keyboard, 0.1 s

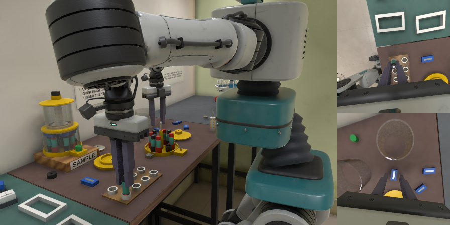R -58 323 1092, 0 100 0, 81 0 59, 42. L -116 312 553, 0 100 0, -87 0 50, 16. Base. Camera 367, -1 25 97, 100 2 0

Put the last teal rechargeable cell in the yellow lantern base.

L> r14 x3
